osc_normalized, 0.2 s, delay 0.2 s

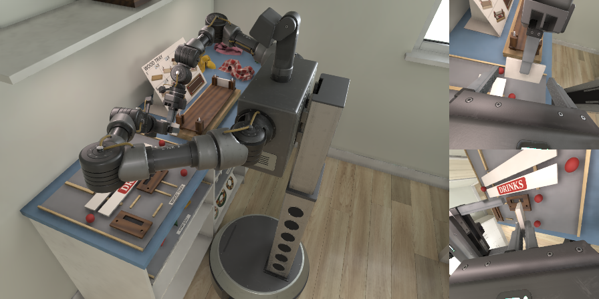R 462 54 189, -1 61 -80, 0 -80 -61, 7. L 462 88 202, 0 -77 -64, -100 0 0, 100. Base. Camera -108 885 948, 27 -69 -67, -92 -39 3

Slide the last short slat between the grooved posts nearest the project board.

[0.006, -0.158, -0.009, -0.008, -0.004, 0.001, 1.00, 0.067, 0.203, -0.092, 0.192, -0.001, 0.003, -0.15, 0.000, 0.000, 0.000]
